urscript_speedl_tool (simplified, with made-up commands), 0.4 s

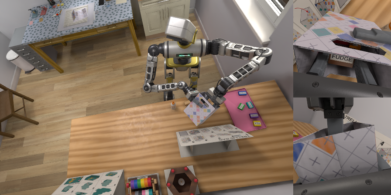R 226 1021 418, 60 -6 -80, -62 -67 -41, 80. L 245 1021 407, -41 87 -28, -55 0 83, 48. Base. Camera 1178, -14 89 44, 99 16 0

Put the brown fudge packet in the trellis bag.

right: speedl(in_tool([0.000, 0.000, 0.000, 0.00, 0.00, 0.00]), a=5)
right: rq_move(74)
left: speedl(in_tool([0.002, 0.000, 0.007, 0.00, 0.00, 0.00]), a=5)
left: rq_move(146)
set_base([0.000, 0.000, 0.000])
